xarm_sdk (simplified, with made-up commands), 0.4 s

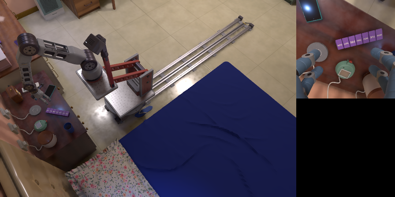R 707 -104 221, 0 1 -100, -48 88 1, 92, tips 18 -54 147, 18 54 147, -18 54 147, -18 -54 147. Base. Camera 549 1072 1819, -30 -36 -88, -79 62 2
arm.set_servo_cartesian([706.8, -104.1, 220.7, 179.5, 0.1, -151.5])
arm.set_gripper_position(620)
arm.move_thumb(18.4, -54.1, 146.6)
arm.move_index(18.4, 53.8, 146.7)
arm.move_middle(-18.4, 53.8, 146.7)
arm.move_ring(-18.4, -53.8, 146.7)
base.move(0.0, 0.0, 0.0)

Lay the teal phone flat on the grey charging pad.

arm.set_servo_cartesian([681.2, -202.5, 220.8, 180.0, 0.0, -148.5])
arm.set_gripper_position(621)
arm.move_thumb(18.4, -54.0, 146.6)
arm.move_index(18.4, 54.8, 147.0)
arm.move_middle(-18.4, 54.8, 147.0)
arm.move_ring(-18.4, -54.8, 147.0)
